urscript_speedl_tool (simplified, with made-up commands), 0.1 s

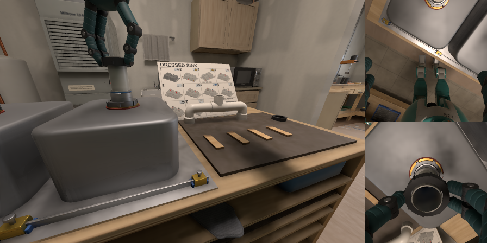R -142 -38 295, -1 100 -1, -94 -1 34, 49, tips 0 -33 145, 12 32 147, -12 34 147. L -309 -152 107, 0 100 0, 70 0 72, 126, tips 0 75 145, 12 -74 147, -12 -74 147. Base. Head -46 20. Camera 197, 0 34 94, 100 0 0

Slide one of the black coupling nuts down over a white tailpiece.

right: speedl(in_tool([0.001, 0.000, 0.078, 0.00, 0.00, 0.00]), a=5)
right: rq_move(187)
right: set_thumb([0.000, 0.000, 0.000])
right: set_index([0.000, 0.000, 0.000])
right: set_middle([0.000, 0.000, 0.000])
left: speedl(in_tool([0.000, 0.000, 0.000, 0.00, 0.00, 0.00]), a=5)
left: rq_move(0)
left: set_thumb([0.000, 0.000, 0.000])
left: set_index([0.000, 0.000, 0.000])
left: set_middle([0.000, 0.000, 0.000])
set_base([0.000, 0.000, 0.00])
set_head([0.00, 0.00])
